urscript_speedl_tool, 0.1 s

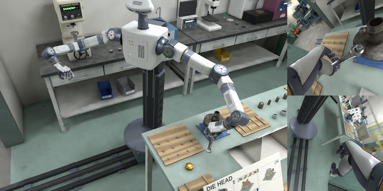R -569 913 1363, -5 97 -25, 98 0 -18, 22, tips 16 21 107, 17 72 108, 7 44 74, -10 40 66, -22 39 60. L 398 1001 897, 0 100 0, 92 0 -39, 15, tips 14 -33 124, 24 -62 125, 6 -62 125, -10 -43 56, -22 -42 51. Base. Camera 1906, 0 61 79, 100 1 0

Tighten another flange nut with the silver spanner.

speedl(in_tool([0.000, 0.000, 0.000, 0.00, 0.00, 0.00]), a=5) # right
rq_move(196) # right
set_thumb([0.000, 0.000, 0.000]) # right
set_index([0.000, 0.000, 0.000]) # right
set_middle([0.000, 0.000, 0.000]) # right
set_ring([0.000, 0.000, 0.000]) # right
set_little([0.000, 0.000, 0.000]) # right
speedl(in_tool([0.000, 0.000, 0.000, 0.00, 0.00, 0.00]), a=5) # left
rq_move(255) # left
set_thumb([0.000, 0.000, 0.000]) # left
set_index([0.000, 0.000, 0.000]) # left
set_middle([0.000, 0.000, 0.000]) # left
set_ring([0.000, 0.000, 0.000]) # left
set_little([0.000, 0.000, 0.000]) # left
set_base([0.000, 0.000, 0.00])
